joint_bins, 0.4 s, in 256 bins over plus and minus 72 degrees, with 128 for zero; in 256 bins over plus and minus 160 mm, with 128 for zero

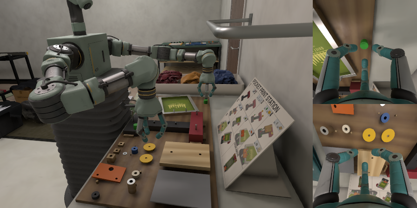R joints 69 61 -63 109 -141 125 115, 452 -355 142, 0 0 -100, 41 91 0, 38, tips 0 -27 147, 24 13 146, -23 13 147. L joints 77 21 -74 40 -140 107 14, 663 258 68, 0 0 -100, 87 49 0, 42, tips 0 29 147, 25 -15 146, -25 -15 146. Torso joints 330. Base. Camera 623 -947 521, -21 90 -39, 98 21 -6

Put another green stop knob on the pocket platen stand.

128 128 128 128 128 128 128 69 128 128 128 128 128 128 128 128 128 126 128 129 126 128 125 128 77 128 128 128 128 128 128 128 128 128 128 128 128 128
